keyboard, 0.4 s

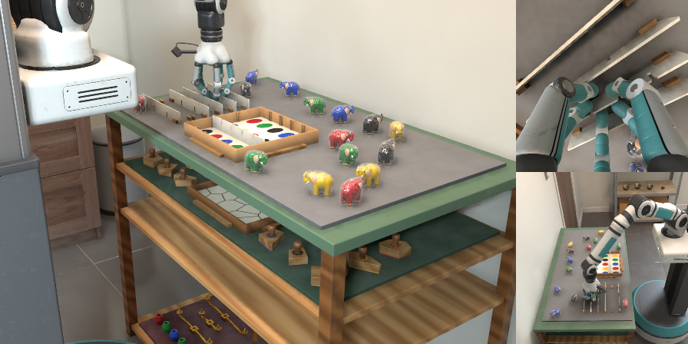R -126 482 1746, 0 100 0, 82 0 57, 28, tips 0 -21 146, 20 -7 147, 13 18 146, -13 18 146, -20 -7 147. Base. Camera 522, 0 38 92, 100 0 0

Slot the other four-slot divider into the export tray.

> x13 thumb 0 6 0 index -7 2 0 middle -4 -5 0 ring 4 -5 0 little 6 3 0
